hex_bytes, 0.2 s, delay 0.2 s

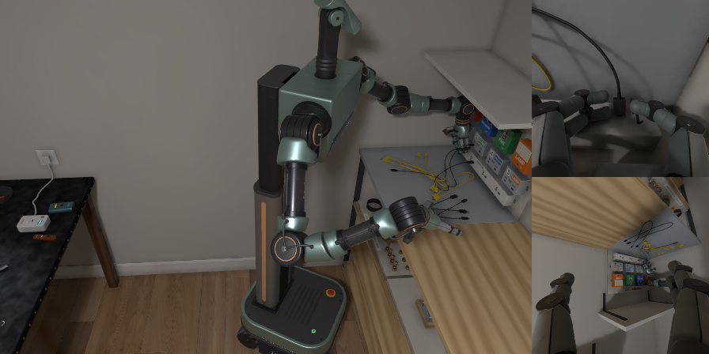R 485 811 871, 60 58 55, -67 0 74, 126, tips 0 -75 146, 12 74 147, -12 74 147. L 896 1051 1601, 17 99 1, -6 0 100, 24, tips 0 21 130, 12 -22 131, -12 -19 130. Base. Camera 1096, 0 60 80, 100 0 0

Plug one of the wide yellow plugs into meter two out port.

80080080080080080000080080080080080080080080080090F7D87617C58117B9D1D80080080080080F7FE800800800800800800
